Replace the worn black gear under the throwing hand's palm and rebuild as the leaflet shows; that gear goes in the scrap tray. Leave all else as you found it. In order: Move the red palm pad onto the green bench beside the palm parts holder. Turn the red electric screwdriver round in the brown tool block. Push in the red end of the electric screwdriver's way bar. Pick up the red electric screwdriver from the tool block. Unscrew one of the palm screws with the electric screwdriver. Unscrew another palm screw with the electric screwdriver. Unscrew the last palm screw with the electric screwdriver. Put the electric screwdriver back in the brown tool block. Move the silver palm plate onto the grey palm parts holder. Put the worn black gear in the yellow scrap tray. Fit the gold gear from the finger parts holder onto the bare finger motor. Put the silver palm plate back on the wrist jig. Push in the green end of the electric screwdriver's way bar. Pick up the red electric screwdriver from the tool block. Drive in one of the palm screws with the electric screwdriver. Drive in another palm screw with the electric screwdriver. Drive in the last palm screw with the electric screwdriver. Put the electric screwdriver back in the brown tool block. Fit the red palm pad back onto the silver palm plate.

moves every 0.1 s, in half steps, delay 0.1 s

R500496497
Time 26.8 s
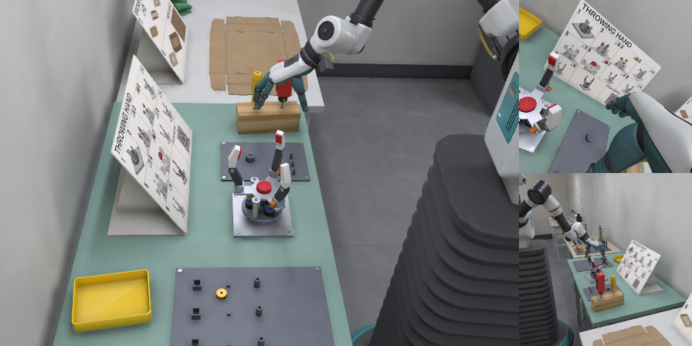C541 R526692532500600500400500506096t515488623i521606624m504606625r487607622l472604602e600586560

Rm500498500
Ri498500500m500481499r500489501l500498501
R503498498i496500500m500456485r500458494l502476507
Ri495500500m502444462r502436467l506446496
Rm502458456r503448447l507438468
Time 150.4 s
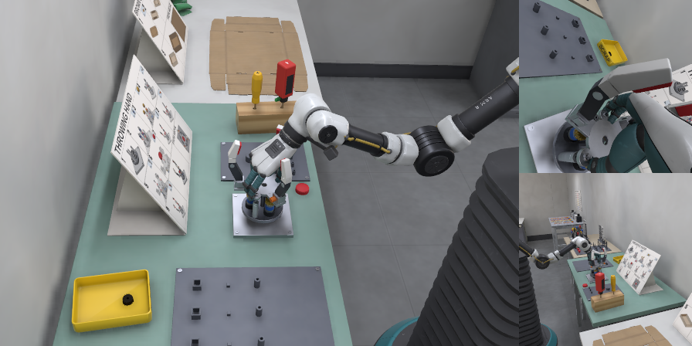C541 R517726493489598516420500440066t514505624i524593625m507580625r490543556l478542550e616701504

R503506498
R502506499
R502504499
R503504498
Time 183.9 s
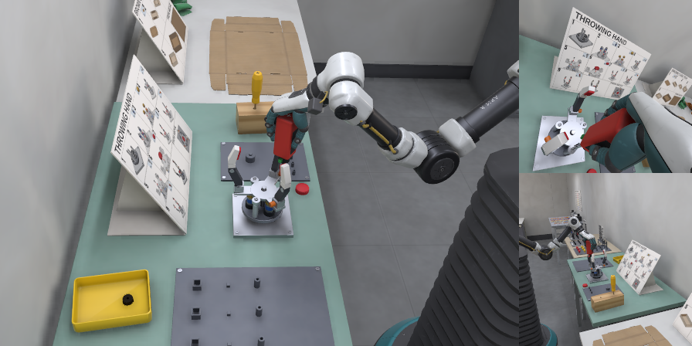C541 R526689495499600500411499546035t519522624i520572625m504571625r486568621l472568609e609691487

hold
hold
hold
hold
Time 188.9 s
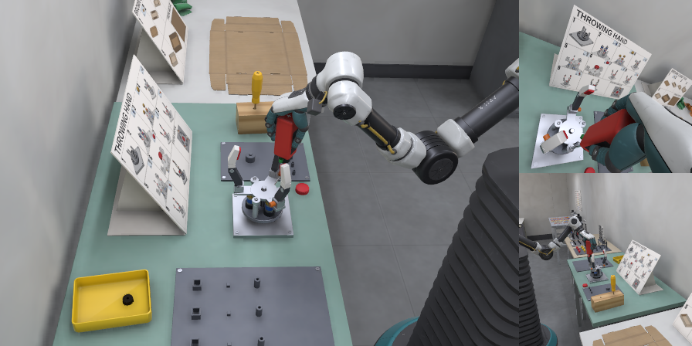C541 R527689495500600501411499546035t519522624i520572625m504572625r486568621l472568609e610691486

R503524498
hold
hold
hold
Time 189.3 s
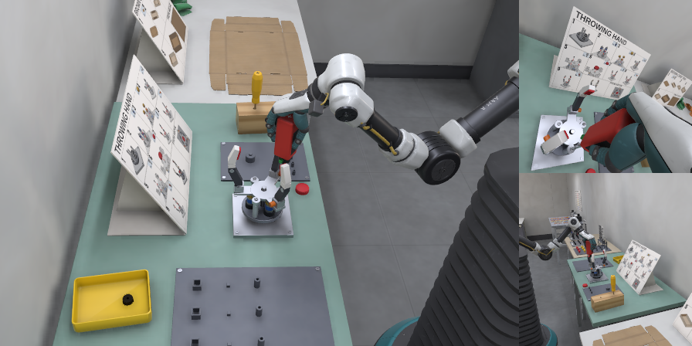C541 R527690495499600501411498545035t519522624i520572625m504572625r486568621l472568609e610692487

hold
hold
Rt508542484r502494499
Rt513543485i499481494r501494499
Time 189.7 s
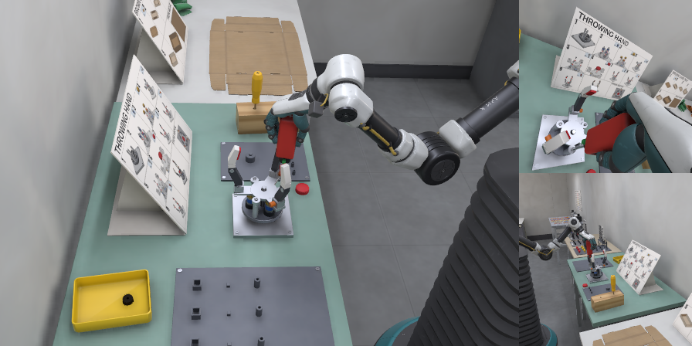C541 R526690494499600501410499544035t504519623i521566624m505572625r487573622l472568609e610692486

hold
hold
R504520502
hold
hold
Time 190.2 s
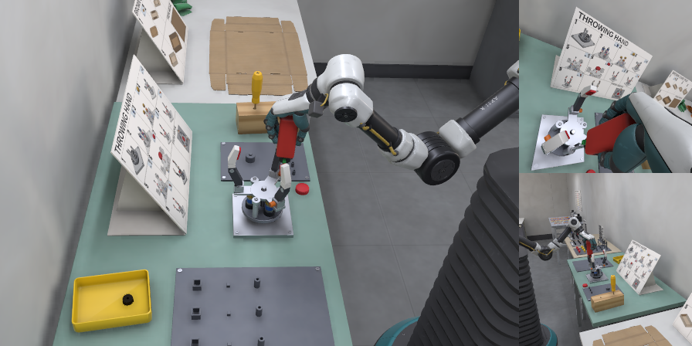C541 R526690495499600501410498544035t503519623i521566624m505572625r487574622l472568609e610692487

hold
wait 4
R504500499
R504482499500500497500
R503476498500488497500
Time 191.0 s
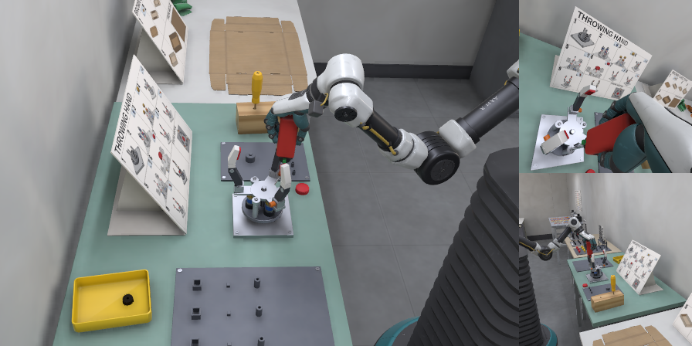C541 R527690495499600501410499544035t503520623i521567625m505573625r487575622l472568609e610692487

R503474498500474500500
R506472498501466502500
R509470499501464502500
R507470500501462502500
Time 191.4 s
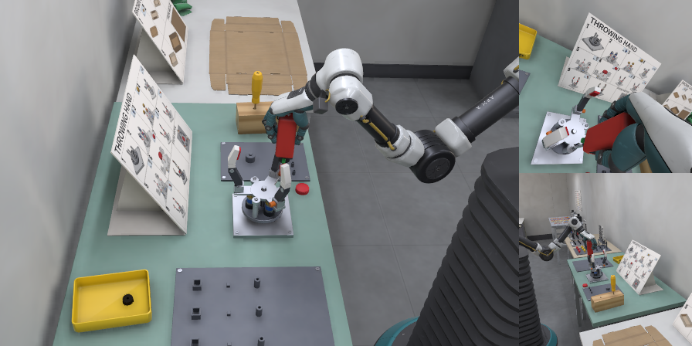C541 R526688495500600501404499528036t511520624i521570626m504573626r487572622l472568609e609692490

R508488497500462497500
R502494499499466498500
R502492499500470500500
R502492499500480500500t504541483i499477492r501495499
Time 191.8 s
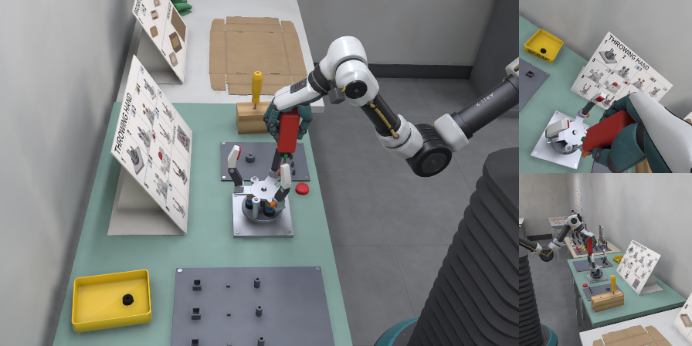C541 R527685495500600501400500504036t513521624i521570626m504572626r487571622l472568609e608692495

hold
hold
hold
R492494499500516500500t503541484r502494499
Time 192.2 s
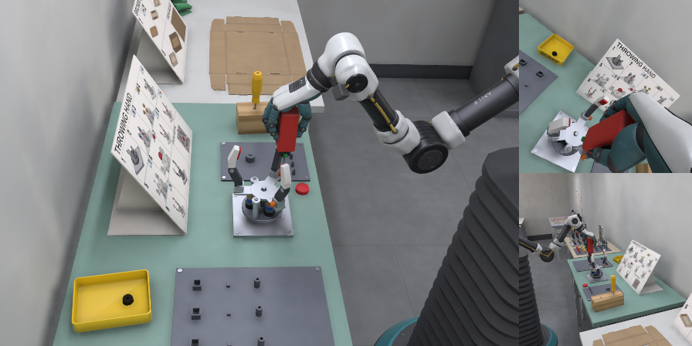C541 R527685495500600501400500498036t512521624i521571626m504573626r486572622l472568609e607692496

R481494501500530500500
R471494501498540501500
R470494502498542501500
R470494502500544500500
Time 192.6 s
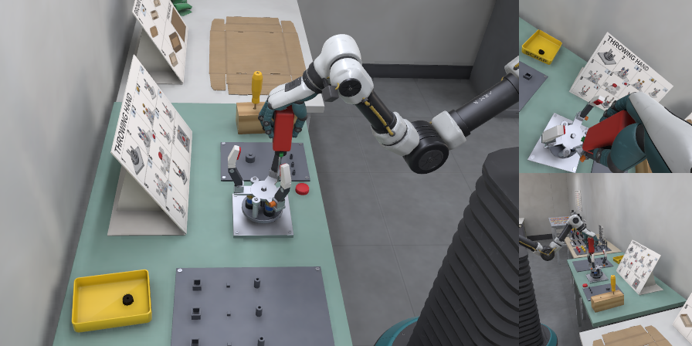C541 R523685495500600500401500517036t511521624i521570625m504573626r487572622l472568609e605689492

R469492505500542500500
R467494512500534500500
R460496524498526501500t503541484
R459498532
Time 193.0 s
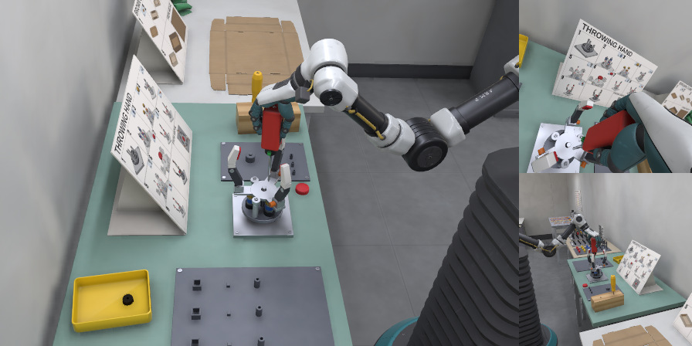C541 R517685496501600500408501539036t511521624i521570625m504573626r487572622l472568609e603684490

R465498533501506502500
R479496523
hold
hold
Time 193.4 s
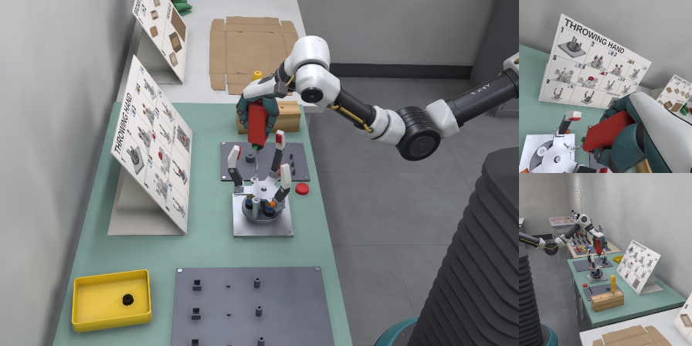C541 R510685503500600499411501545036t510521624i521570625m504573626r487573622l472568609e599680494

Rt503540484r501492498
hold
R503496498
R504498495503500500500
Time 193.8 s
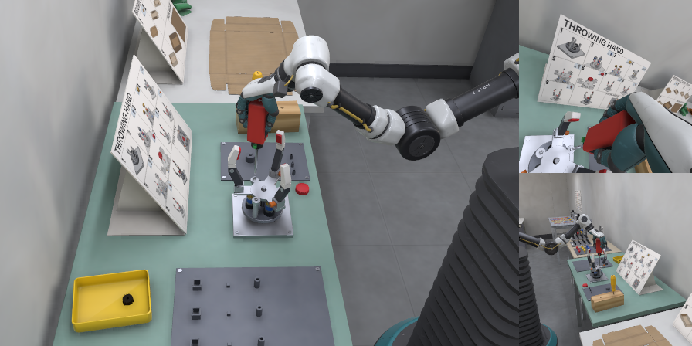C541 R510685502500600500411500545036t510521624i521570625m504573626r486572622l472568609e599680494

R505502494504500502500
R505504494504500502500
R505508496
R503510498
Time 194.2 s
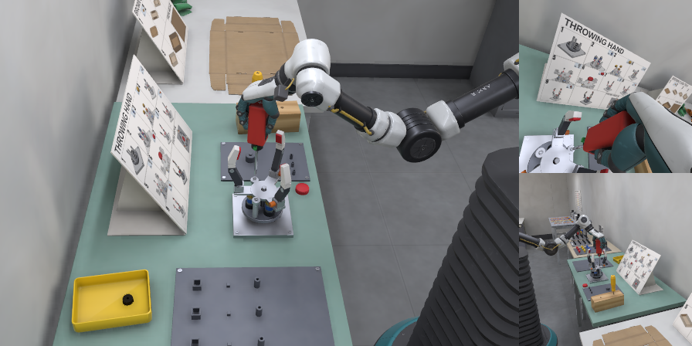C541 R510687502499600501411499545036t509521624i521570625m504573626r486573622l472568609e600681493

R503518498
R503526498
R503532498
hold
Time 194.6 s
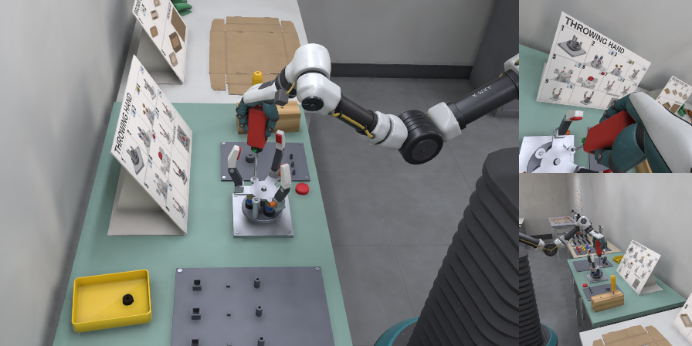C541 R510688502498600502411497545035t508520623i521569625m504573626r486573622l472568609e601683493

Rt511542485i499479494r502493498
hold
hold
hold
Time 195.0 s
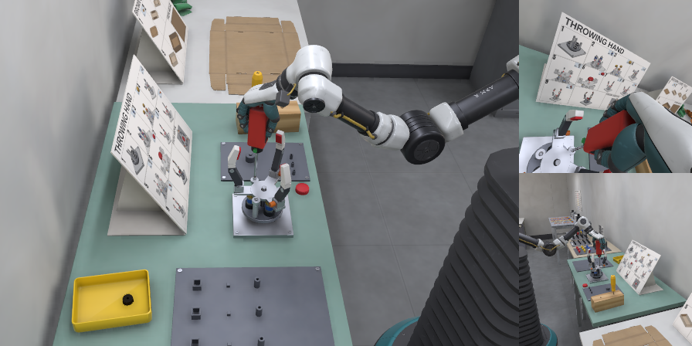C541 R510689502497600502411497545036t512520624i521570625m504572625r487572621l472568609e601683493

hold
hold
hold
hold
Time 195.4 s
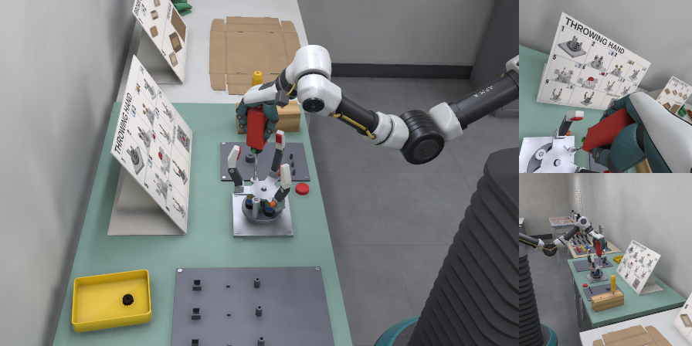C541 R510689502498600502411497545036t513521624i521571626m504572625r487571621l472568609e601683493

hold
hold
hold
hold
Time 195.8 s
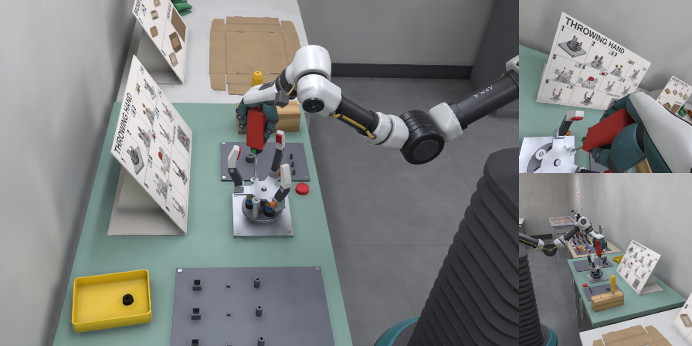C541 R510689502498600502411497545036t513521624i521571626m504572625r487571621l472568609e601683493

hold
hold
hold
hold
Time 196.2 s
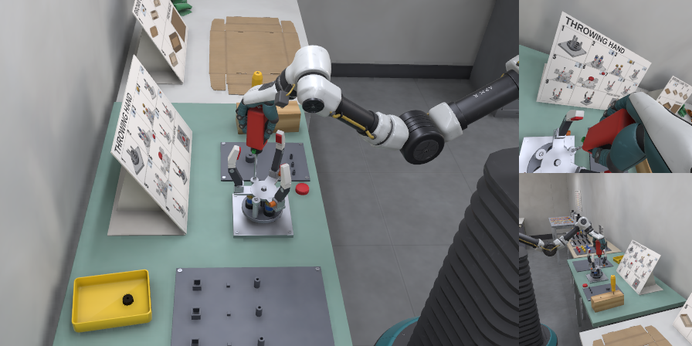C541 R510689502498600502411497545036t513521624i521571626m504572625r487571621l472568609e601683493

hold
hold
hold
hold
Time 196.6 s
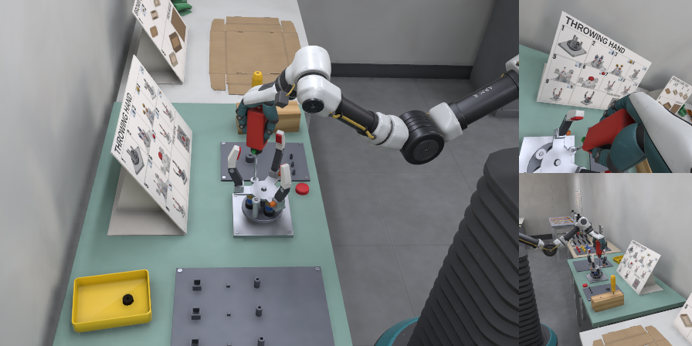C541 R510689502498600502411497545036t514521624i521571626m504572625r487571621l472568609e601683493

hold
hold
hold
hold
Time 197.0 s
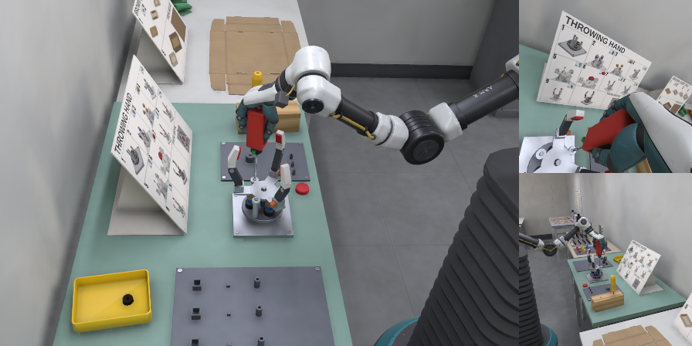C541 R510690502498600501411497545036t513521624i521571626m504572625r487571621l472568609e601683493

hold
Rt513541484i499480493m500485495r501492498
Rt521542485i499483494r500491498
Rt525542485i498485495
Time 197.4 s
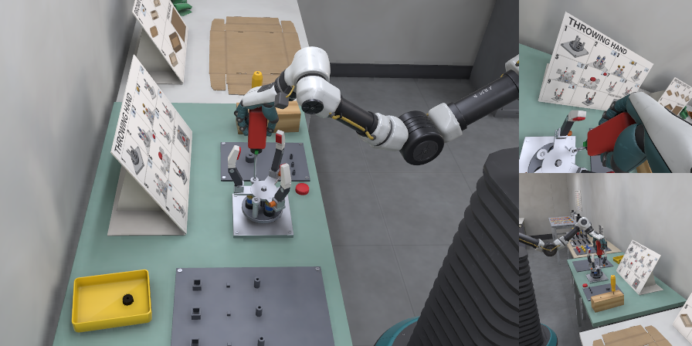C541 R510690501498600502410497543034t499521622i522566625m506574626r487576622l472568609e601683493

Rt526542484i498485495m498484495
Rt527542484
Rt528543483
R506508501
R506488501500504497500
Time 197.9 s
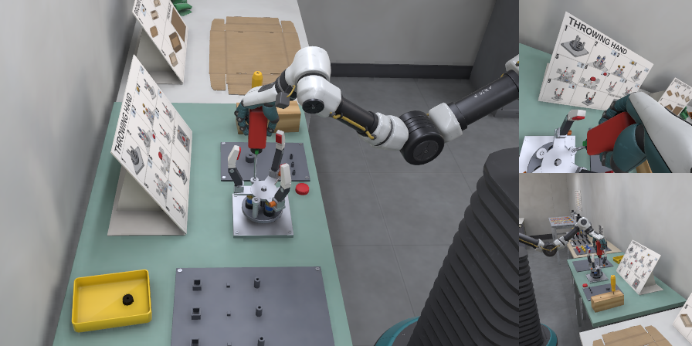C541 R510690502498600502410497543034t501521622i522567625m507574625r486575621l472568609e601683494

R506478501500496497500
R507474500502484499500t527543482i498483494m497483494
R509472499501472502500
R509470499501468502500
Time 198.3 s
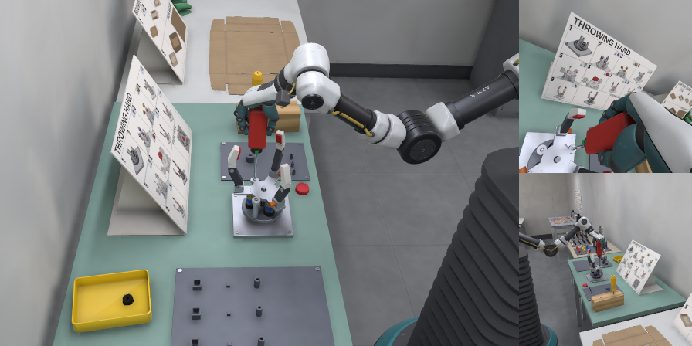C541 R510689502500600502406500534036t506521623i522568625m506575626r486573621l472568609e601684495

R508468497501466502500t512541484i498480493m499485495
R506466495501466502500
R508464494501468504500
R511484495500470500500
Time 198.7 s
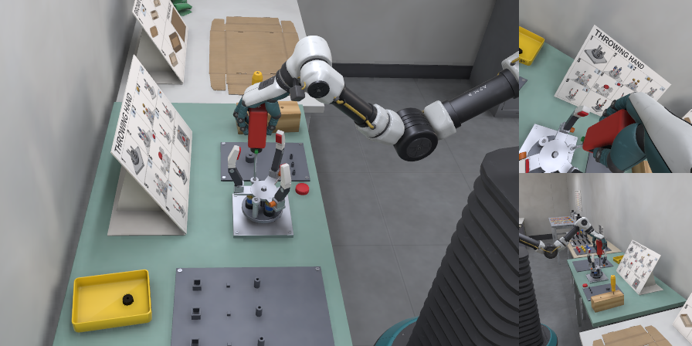C541 R511685502498600502401498510036t513522624i522571625m505574626r486570621l472568609e600683500

R506500501500478497500
hold
R500498500500496500500
hold
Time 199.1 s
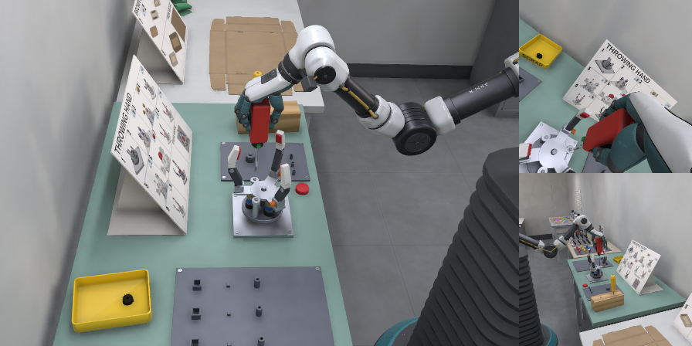C541 R511684502499600502400499498036t513522624i522571625m505574626r486570621l472568609e600683502

hold
hold
hold
R504496499
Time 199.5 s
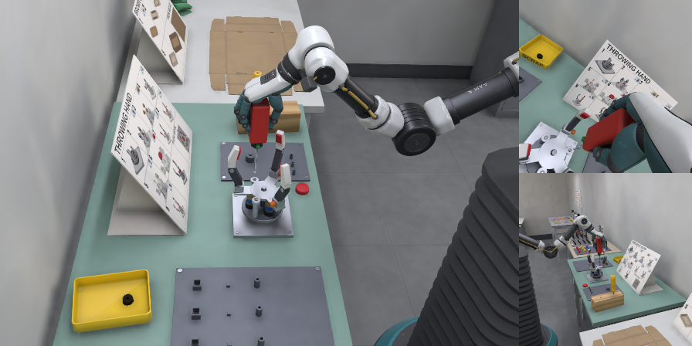C541 R511685502498600501400498498036t513522624i522571625m505574626r486570621l472568609e600684502

hold
R504496499
Rt505540484i498477493r502496500
hold
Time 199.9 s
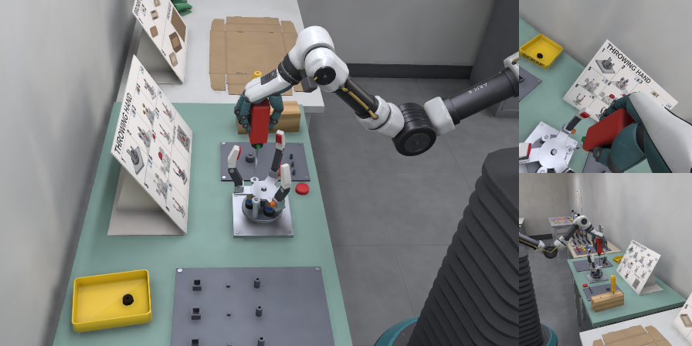C541 R512685502498600501400498498036t513522624i522571625m505574626r486570621l472568609e600684502

hold
R488494521500498500500
R473494547497494500500r502494499
R457492581494492499500
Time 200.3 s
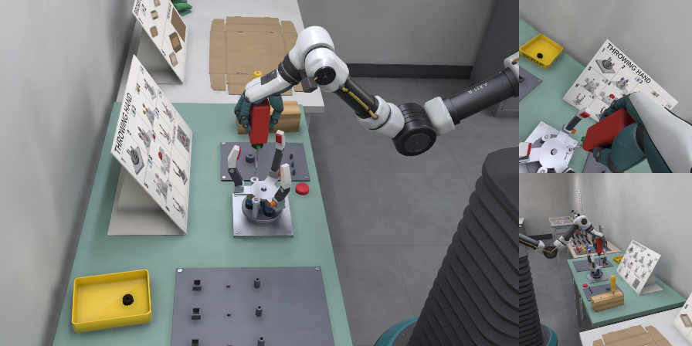C541 R510685504499600501400499497036t512522624i522571625m505574626r486570622l472568609e599682506

R455494597494490499500
R474494610496490501500
R504498614498488501500
R534500614500488503500
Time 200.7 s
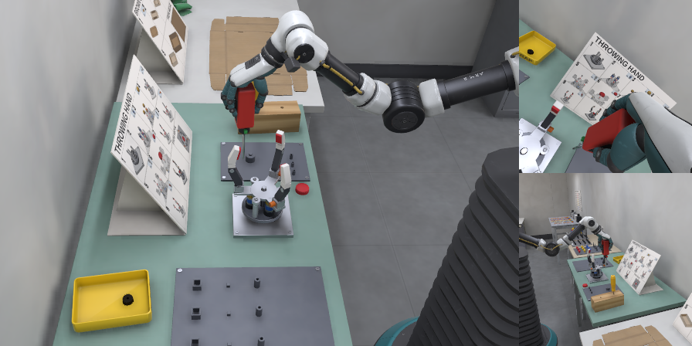C541 R503685520500600498400500491036t512522624i522571625m505574626r485570622l472568609e596676517

R548500613501488502500
R554500612500488500500
R553502610500488500500
R553502610500490500500
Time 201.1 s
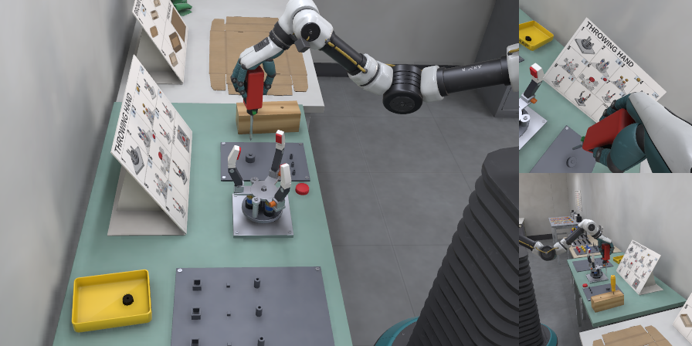C541 R511687544499600498402499482036t512522624i522571625m505574626r485570622l472568609e605677543

R553502610500490500500
R555500609500488500500
R555502609500488500500
R554502612500488500500t504540485
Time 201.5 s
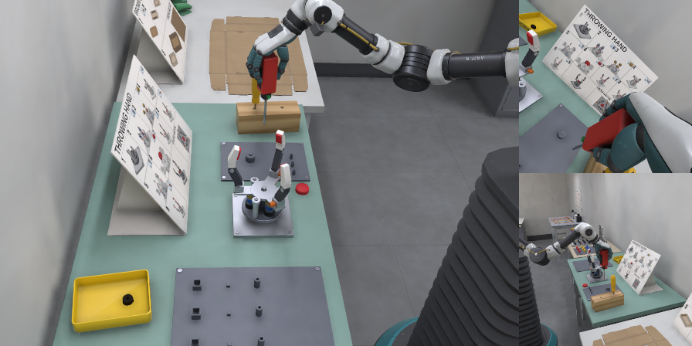C541 R519688563499600498403499476036t512522624i522571625m505574626r485570622l472568609e614673558

R553502610500490500500
R552502608500490500500
R550504599500490500500
R537514572500492500500
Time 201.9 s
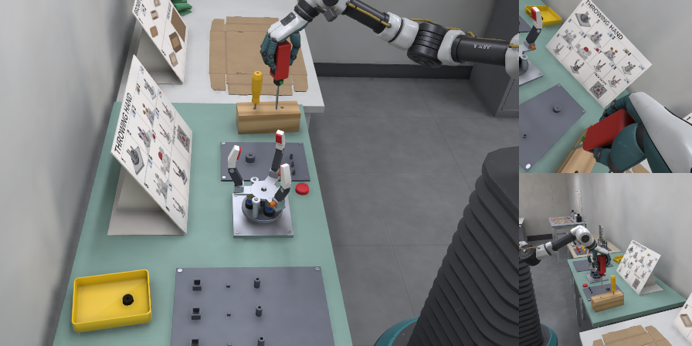C541 R529690586500600498405499468036t512522624i522571625m505574626r485570622l472568609e626662574

R523524538
R511520512
R506506501
hold
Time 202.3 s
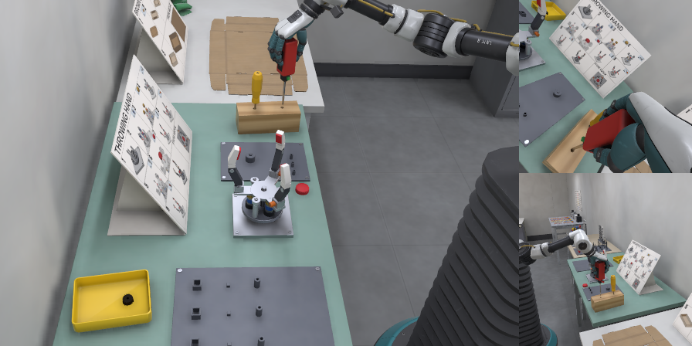C541 R533694594500600497406499465036t512522624i522571625m505574626r485570622l472568609e628661576

hold
hold
hold
R504494495
hold
